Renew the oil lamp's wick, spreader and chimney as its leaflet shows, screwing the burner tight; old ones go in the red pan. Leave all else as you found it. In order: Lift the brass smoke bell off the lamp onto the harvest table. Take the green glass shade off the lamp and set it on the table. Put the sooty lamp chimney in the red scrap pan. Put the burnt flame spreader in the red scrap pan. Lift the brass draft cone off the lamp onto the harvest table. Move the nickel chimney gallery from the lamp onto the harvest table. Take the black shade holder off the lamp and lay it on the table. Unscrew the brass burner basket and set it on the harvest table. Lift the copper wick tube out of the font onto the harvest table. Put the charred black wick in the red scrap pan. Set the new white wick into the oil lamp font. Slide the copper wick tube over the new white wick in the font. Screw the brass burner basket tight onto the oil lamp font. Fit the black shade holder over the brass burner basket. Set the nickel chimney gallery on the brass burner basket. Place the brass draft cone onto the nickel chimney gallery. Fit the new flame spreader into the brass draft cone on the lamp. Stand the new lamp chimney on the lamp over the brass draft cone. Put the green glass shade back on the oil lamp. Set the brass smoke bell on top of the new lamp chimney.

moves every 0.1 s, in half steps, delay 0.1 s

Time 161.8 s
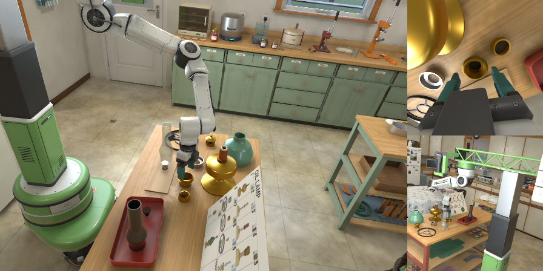C534 R501696463500600499455499411074e493591530

R500522500503500499500
R500526500
R500522500
R499514502
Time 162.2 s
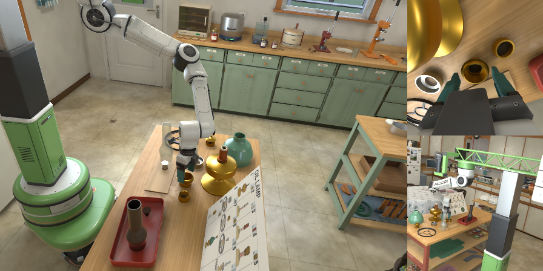C534 R501702462500600500455500411074e491595528

R500506500
R500502500
hold
R499500502500500500476
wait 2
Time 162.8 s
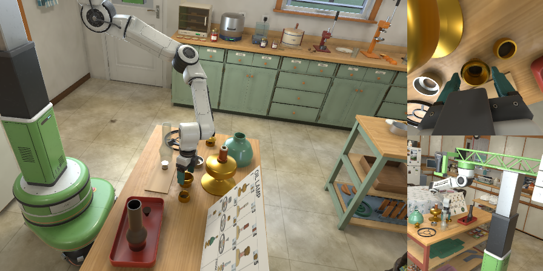C534 R501703463500600500455501411074e491595528

hold
hold
hold
hold
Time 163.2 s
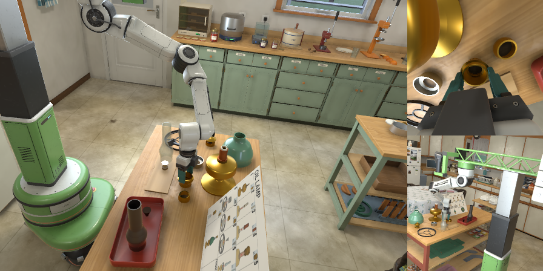C534 R501703463500600500455501411058e491595528

hold
hold
R500498500500500500490
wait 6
R500486500500498500500e505486498
R500472500500494500500e510476503
R501456498500482500500e512472508
